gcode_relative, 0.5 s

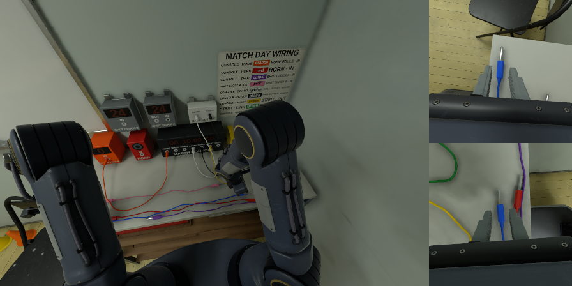R 364 -203 64, 1 -43 -90, -100 -3 1, 27. L 324 513 64, -2 42 -91, 100 5 0, 27. Base. Camera 52 -12 726, 68 -11 -72, -16 -99 0

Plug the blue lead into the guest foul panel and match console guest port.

T1 G91 G1 X0.2 Y2.4 Z-37.4 A0.6 B-0.5 C0.0 S20.3
T2 G91 G1 X1.5 Y-1.2 Z-38.1 A0.0 B0.0 C0.3 S21.4
